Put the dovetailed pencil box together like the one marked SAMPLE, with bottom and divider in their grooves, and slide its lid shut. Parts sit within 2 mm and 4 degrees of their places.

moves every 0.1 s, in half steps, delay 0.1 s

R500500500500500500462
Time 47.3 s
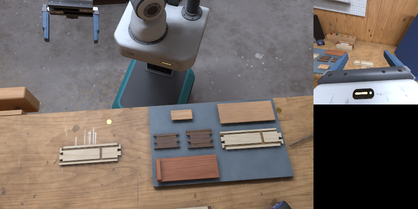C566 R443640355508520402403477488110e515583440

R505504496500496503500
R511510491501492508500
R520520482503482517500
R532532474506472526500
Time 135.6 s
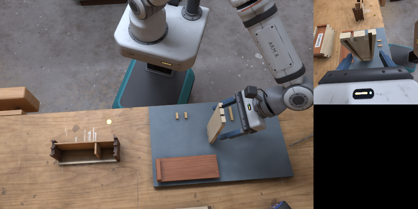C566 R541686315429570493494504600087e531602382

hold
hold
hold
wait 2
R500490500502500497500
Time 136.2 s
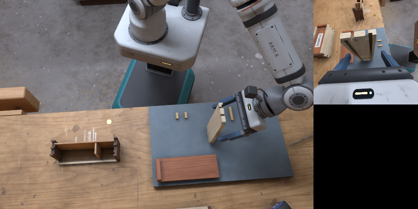C566 R541686315429570493494504600093e530602382

R502480501504500491500
R502464501508500479500
R502456501512500467500
R500450503517498453500
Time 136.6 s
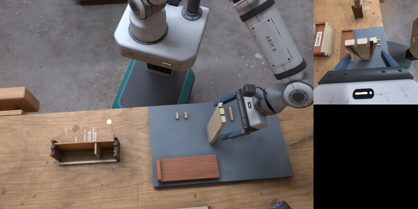C566 R542681315436577496495500600093e528599384

R502456504522496442500
R500466503523494435500
R500480500522494432500
R497492500518494431500
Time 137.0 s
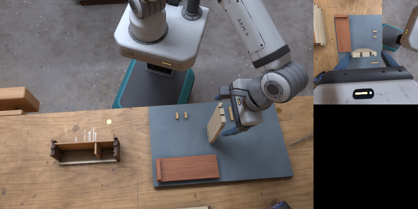C566 R542673316473596508489489599093e515592388

R494504501515494432500
R493516500511496431500
R491528499507502429500
R488542496502508430500
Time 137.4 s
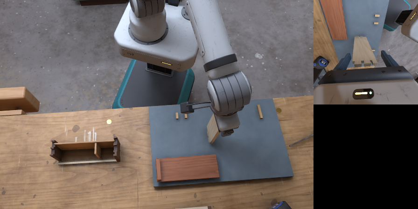C566 R541675316521596517479488597093e504589390

R485554494498514434500
R481562491496520445500
R481562491496522455500
R485550494497518470500
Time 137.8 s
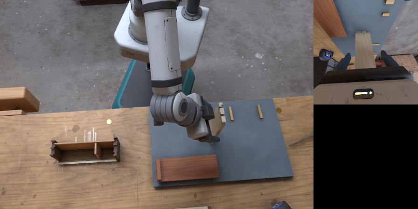C566 R538686314561578511487497599093e495589386

R491536496497512483500
R498520499
hold
R499500502500502500500
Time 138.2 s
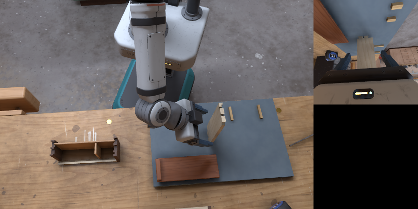C566 R536693313570571505494500600093e492592382

hold
hold
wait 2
R510500500
R520504500500498500500
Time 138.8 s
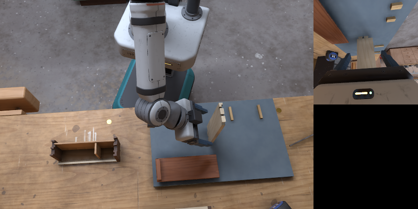C566 R536693314570571504494500600093e492591382

R526508502
R526510502
R519508501
R512506501
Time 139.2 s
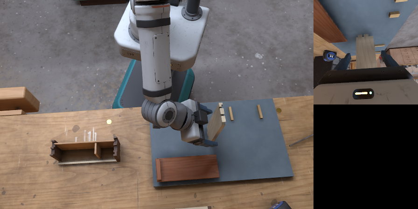C566 R541694314570571505493500600093e494592381

hold
hold
hold
R500500500500500500460
R500500500500500500460
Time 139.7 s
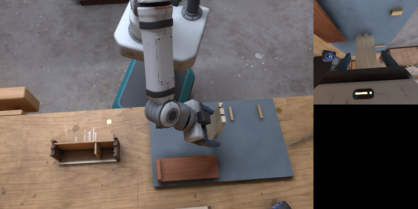C566 R542695314570571505494500600093e494592381

R500500500500500500460
R500500500500500500460
R500500500500500500460
R500500500500500500460
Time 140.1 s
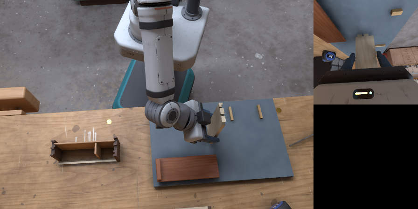C566 R542695314570571505494500600062e494592381

R500500500500500500460
R500500500500500500490
R500500500500500500490
R500500500500500500490
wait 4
R500492500
R497482500503504500500
R493468500509510501500
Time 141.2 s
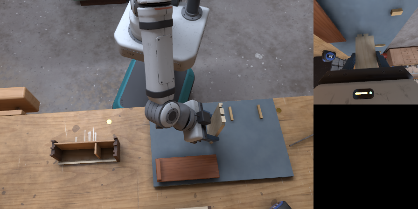C566 R542695314570571505494500600059e494592381

R484458501517518500500
R471452499526528502500
R457454501536538501500
R444460499540546502500
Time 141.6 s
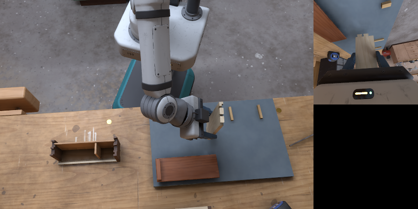C566 R540688314571571504503491600059e493590386

R434470499543548502500
R427476499545550503500
R422482498545550503500
R421486500546552501500
